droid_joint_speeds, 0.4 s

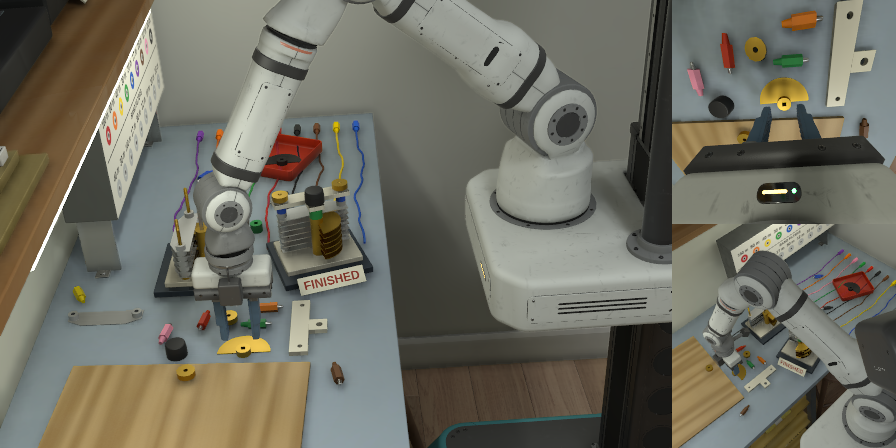R joints -18 42 109 0 29 -70, 543 154 45, 1 0 -100, -100 3 -1, 36. Torso joints 490. Base. Camera 374 1312 924, 1 -85 -52, -100 3 -6

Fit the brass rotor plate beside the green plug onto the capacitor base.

[0.00, 0.09, 0.00, 0.00, -0.09, 0.00, 0.67, 0.000, 0.000, 0.000, 0.000]
